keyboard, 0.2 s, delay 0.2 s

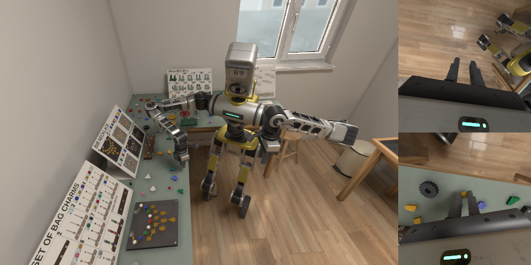R -106 827 721, -1 100 -1, 45 0 -89, 15. L 258 560 523, 0 100 1, -3 -1 100, 24. Base. Camera 877, -1 63 78, 100 1 0

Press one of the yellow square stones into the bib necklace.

R> a32 r13 s19 e8 x15
